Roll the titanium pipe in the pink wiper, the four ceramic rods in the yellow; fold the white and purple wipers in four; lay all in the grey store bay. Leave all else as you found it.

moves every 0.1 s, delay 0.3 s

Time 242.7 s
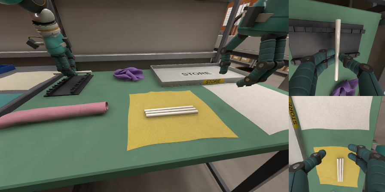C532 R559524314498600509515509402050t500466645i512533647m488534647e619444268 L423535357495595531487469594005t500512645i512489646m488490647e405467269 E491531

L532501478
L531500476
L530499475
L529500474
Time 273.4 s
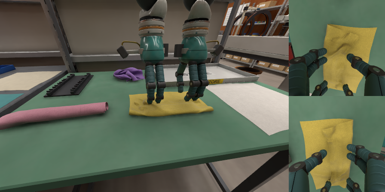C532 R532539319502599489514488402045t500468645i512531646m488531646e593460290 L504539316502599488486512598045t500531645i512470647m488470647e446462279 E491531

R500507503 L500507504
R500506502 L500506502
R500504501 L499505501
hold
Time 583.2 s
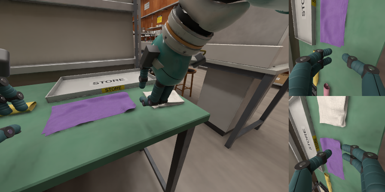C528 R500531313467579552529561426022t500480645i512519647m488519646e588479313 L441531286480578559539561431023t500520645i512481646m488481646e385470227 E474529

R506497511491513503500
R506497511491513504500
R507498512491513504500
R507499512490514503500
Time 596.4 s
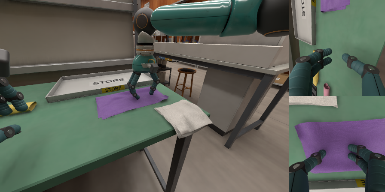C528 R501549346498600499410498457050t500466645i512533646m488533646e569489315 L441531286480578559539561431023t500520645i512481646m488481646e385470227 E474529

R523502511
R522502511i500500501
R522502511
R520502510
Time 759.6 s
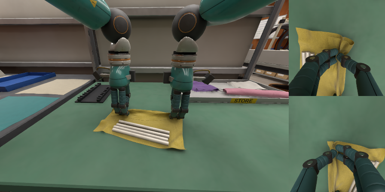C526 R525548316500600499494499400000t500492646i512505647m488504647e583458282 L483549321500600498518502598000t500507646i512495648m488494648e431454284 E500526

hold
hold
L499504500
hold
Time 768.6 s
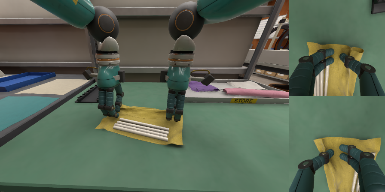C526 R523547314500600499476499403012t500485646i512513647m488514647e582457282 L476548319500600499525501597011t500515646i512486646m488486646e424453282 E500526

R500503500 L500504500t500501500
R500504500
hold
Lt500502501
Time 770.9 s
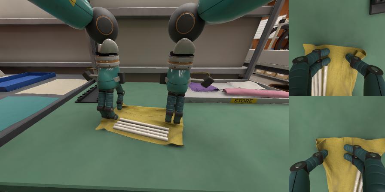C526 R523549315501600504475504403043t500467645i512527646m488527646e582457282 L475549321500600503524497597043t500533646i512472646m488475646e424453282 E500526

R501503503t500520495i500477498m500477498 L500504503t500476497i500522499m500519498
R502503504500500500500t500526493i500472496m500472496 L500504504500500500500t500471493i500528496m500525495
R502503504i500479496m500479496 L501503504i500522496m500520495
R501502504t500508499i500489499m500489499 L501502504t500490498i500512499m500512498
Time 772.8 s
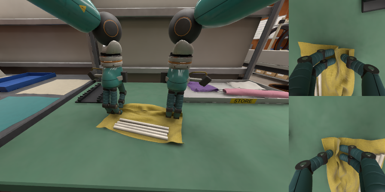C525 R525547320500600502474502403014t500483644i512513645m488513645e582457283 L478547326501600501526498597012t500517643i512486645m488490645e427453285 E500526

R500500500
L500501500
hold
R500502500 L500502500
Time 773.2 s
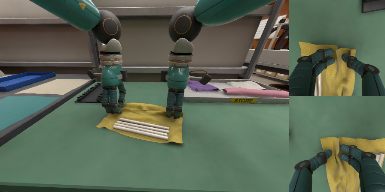C526 R524548319500600501475501403018t500480645i512515646m488515646e581459282 L477549324501600500524499597017t500520645i512484646m488488646e426455283 E500526

L500503500
R500503500
hold
hold
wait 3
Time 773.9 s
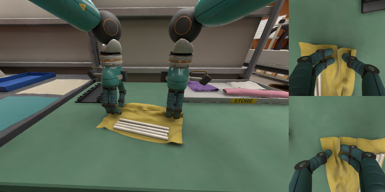C526 R524549319500600501475501403018t500480645i512516646m488515646e581459282 L477549325501600501524499597017t500520645i512484646m488488646e426456283 E500526

R501503501t500498500i500502500m500502500 L500503501t500502501i500498501m500498501
R501503502t500491501i500510501m500511501 L501503502t500509501i500490501m500488501
R501502503t500484501i500519501m500520501 L501503503t500516501i500481501m500478501
R501502504t500483501i500521501m500521501 L501504503t500518500i500480500m500476500
R501503503t500487500i500519500m500520500 L500504503t500515500i500481500m500478500
R501503502t500494499i500515499m500515499 L500504502t500508500i500485500m500482499
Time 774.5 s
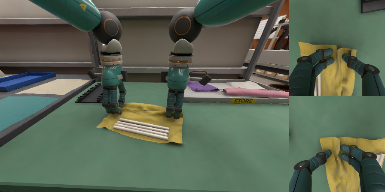C526 R524549320500600501475501403022t500478645i512517646m488517646e581460282 L477549325501600501524499597020t500522645i512482646m488486647e427456283 E500526

Ri500512499m500512499 Lt500503500i500488500m500486499
Lm500490499
Ri500505500
Rt500504500i500497501m500498501 Lt500496500i500502501m500503501
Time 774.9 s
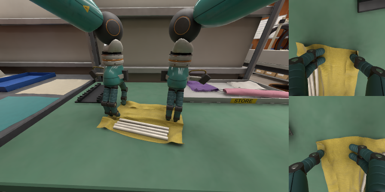C526 R524549321500600501475501403059t500461646i512537646m488538646e581460282 L477549326501600500524500597059t500539645i512463646m488464646e427457284 E500526

Rt500510499i500490500m500490500 Lt500490499i500508501m500510501
Rt500517497i500484499m500485499 Lt500484497i500514499m500516499
Rt500517497i500484499m500484499 Lt500484497i500515499m500515499
Rt500510498 L500503501500500500500t500491498
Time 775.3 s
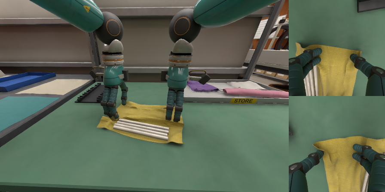C526 R524549321500600501475501403063t500463645i512543646m488543646e581460282 L477549326500600500524500597063t500538645i512459646m488457646e428457284 E500526

Rt500504500i500494500m500493500 Lt500496500i500507500m500506500
Ri500496501 Li500504501
Rt500499502i500499501m500499501 Lt500501502i500502501m500502501
Rt500498502
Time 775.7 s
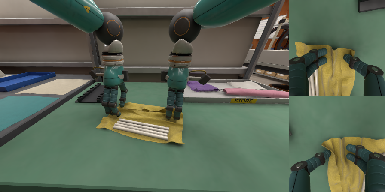C526 R524549321500600501475501403032t500479642i512528645m488528645e581460282 L477549326500600500524500597034t500522643i512472645m488471645e428457284 E500526

Lt500502501i500500501m500500501
Lt500501501
Ri500500501
Lt500501501
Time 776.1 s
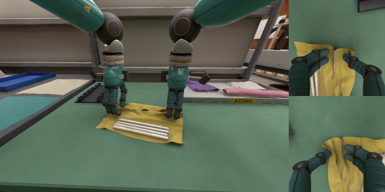C526 R525549321500600501475501403030t500479644i512525646m488525646e581460282 L477549326500600500524500597031t500522644i512475645m488474646e428457284 E500526

Rt500499501
hold
hold
hold
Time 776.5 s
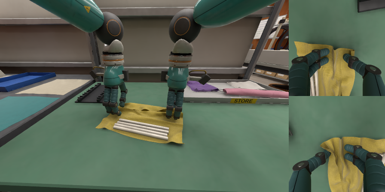C526 R525549321500600501475501403030t500478645i512525646m488525646e581460282 L477549326500600500524500597031t500523645i512475646m488474646e428457284 E500526

hold
Rt500487500
Rt500471501
Rt500472501
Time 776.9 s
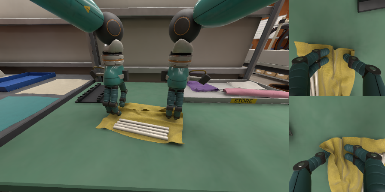C526 R525549321500600501475501403031t500477646i512525646m488525646e581460282 L477549326500600500524500597031t500523645i512475646m488474646e428457284 E500526

Rt500471498
Rt500473495
Rt500487499
Rt500496501
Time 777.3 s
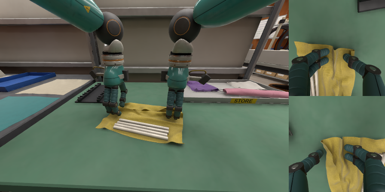C526 R525549321500600501475501403053t500455647i512525646m488525646e581460282 L477549326500600500524500597031t500523645i512475646m488474646e428457284 E500526

Rt500500502
Rt500497501
Rt500495500
Rt500494500
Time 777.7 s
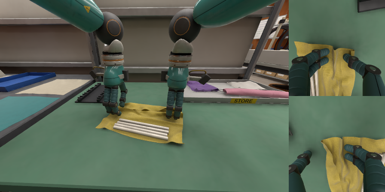C526 R525549321500600501475501403075t500433645i512525646m488525646e581460282 L477549326500600500524500597031t500523645i512475646m488474646e428457284 E500526

hold
Lt500513501
Lt500529502
Lt500522502
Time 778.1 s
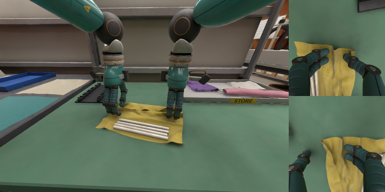C526 R525549321500600501475501403080t500428646i512525646m488525646e581460282 L477549326500600500524500597031t500523645i512475646m488474646e428457284 E500526

Lt500515502
Lt500509501
hold
Lt500508501
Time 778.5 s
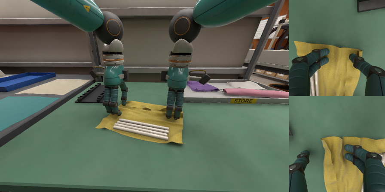C526 R525549321500600501475501403081t500427646i512525646m488525646e581460282 L477549326501600501524499597050t500541647i512475646m488474646e428457284 E500526

Lt500507501
Lt500507501
Lt500507501
Lt500508500
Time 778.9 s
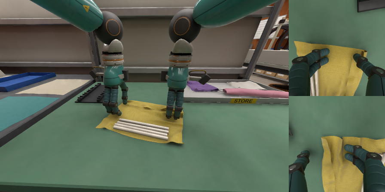C526 R525549321500600501475501403081t500427646i512525646m488525646e581460282 L477549326501600501524499597057t500548648i512475646m488474646e427456284 E500526

Lt500508500
Lt500508499
Lt500508499
Lt500507499
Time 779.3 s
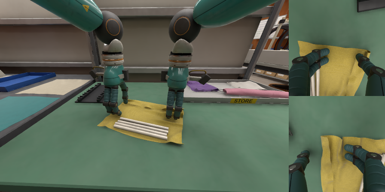C526 R525549321500600501475501403081t500427646i512525646m488525646e581460282 L477549326501600501524498597063t500555649i512475646m488474646e427456284 E500526

Lt500507499
Lt500506499
Lt500506499
Lt500506499
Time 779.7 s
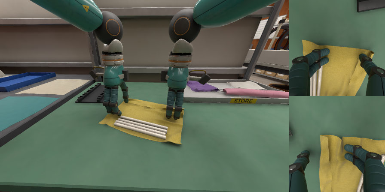C526 R524549321500600501475501403081t500427646i512525646m488525646e581460282 L477549326501600501524498597070t500562648i512476646m488474646e427456284 E500526

Lt500506499
Lt500506499
Lt500507498
Lt500506498
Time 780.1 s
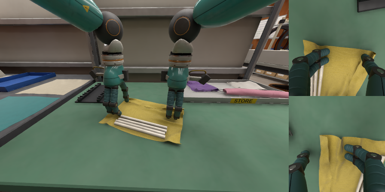C526 R525549321500600501475501403081t500427646i512525646m488525646e581460282 L477549326501600501524499597075t500568647i512476646m488474646e427456284 E500526

hold
hold
hold
Lt500501500
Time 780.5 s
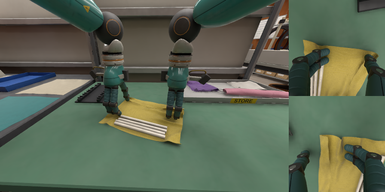C526 R524549321500600501475501403081t500427646i512525646m488525646e581460282 L477549326501600501524499597083t500575646i512476646m488474646e428457284 E500526

hold
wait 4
L499503500501500500500
hold
L499503500501501500500
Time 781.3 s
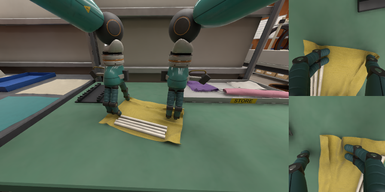C526 R525549321500600501475501403081t500427646i512525646m488525646e581460282 L477549326500600500524500597085t500578645i512476646m488474646e428457284 E500526

hold
hold
hold
hold
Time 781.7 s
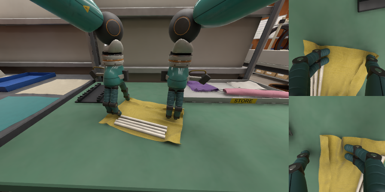C526 R525549321500600501475501403081t500427646i512525646m488525646e581460282 L477549326501600501525499597085t500578645i512476646m488475646e427456284 E500526

L499503501498500501500
L500503501497500501500
L500503500
L500503499499500500500
hold
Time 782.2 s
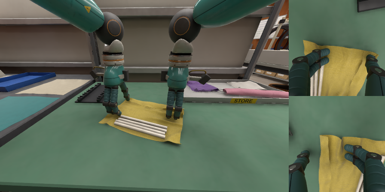C526 R525549321500600501475501403081t500427646i512525646m488525646e581460282 L477549326500600499525501597086t500578645i512476646m488474646e428457284 E500526

hold
L499503500i500481501
Li500478502
Li500478501
Lt500499500i500481501
Li500484501
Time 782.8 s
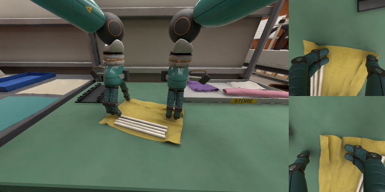C526 R525549321500600501475501403081t500427646i512525646m488525646e581460282 L477549326500600499525501597089t500579645i512471646m488474646e428457284 E500526

Li500487501
Li500488500
L500504499i500488500
hold
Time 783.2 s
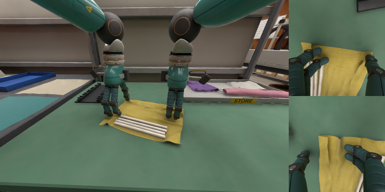C526 R525549321500600501475501403081t500427646i512525646m488525646e581460282 L477549327500600499525501597094t500576645i512456647m488474646e428457284 E500526

Li500490501
Li500490500
Li500491500
Li500491500
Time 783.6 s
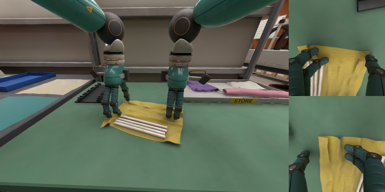C526 R525549321500600501475501403081t500427646i512525646m488525646e581460282 L477549327500600498525502597097t500576645i512450648m488474646e429457284 E500526

Lt500503499i500493500
Lt500504499i500493500
Lt500503499i500492499
Lt500501500i500492499
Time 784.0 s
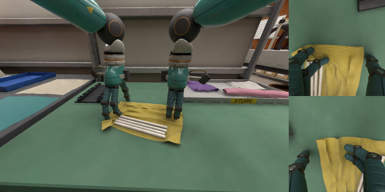C526 R524549321500600501475501403081t500427646i512525646m488525646e581460282 L477549326500600498525502597104t500577645i512439648m488474646e429458284 E500526

Lt500496501i500492498
Lt500495501i500493498
Lt500494502
Lt500495501
